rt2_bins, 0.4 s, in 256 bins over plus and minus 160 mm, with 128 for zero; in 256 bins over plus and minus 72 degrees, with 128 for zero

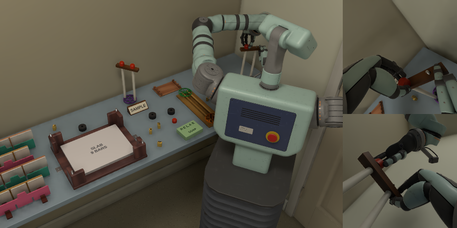R 616 122 198, 90 45 0, 0 0 100, 2, tips 13 28 105, 13 47 106, 5 38 53. L 579 182 223, 0 0 -100, -63 -78 -1, 18, tips 13 -24 104, 20 -54 105, 5 -57 105. Base. Camera -1104 -79 1221, 70 28 -66, 37 -93 0

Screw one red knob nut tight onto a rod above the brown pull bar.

0 128 128 128 128 128 128 255 128 128 128 128 128 128 128 128 128 128 127 128 127 128 93 249 128 127 128 128 130 128 128 130 128 128 128 128
